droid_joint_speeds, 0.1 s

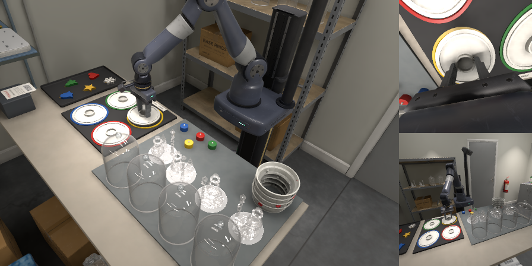R joints 28 44 87 0 49 -29, 470 -221 40, 0 -1 -100, 1 -100 1, 44. Torso joints 518. Base. Camera 1031 569 763, -58 -49 -65, -69 72 8

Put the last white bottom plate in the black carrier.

[-0.01, -0.01, 0.05, 0.00, -0.04, 0.02, 0.69, 0.000, 0.000, 0.000, 0.00]
